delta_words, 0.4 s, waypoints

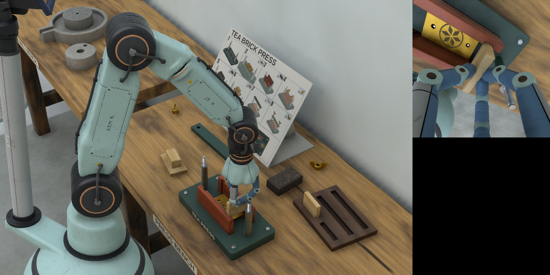R 78 1132 1116, 0 100 0, 56 0 -83, 6, tips 0 -17 145, 6 5 143, -7 5 143. Base. Camera 2060, -1 63 77, 100 1 0

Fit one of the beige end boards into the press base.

R down 10 open 1t500526483i495482492m505482492 B500500500
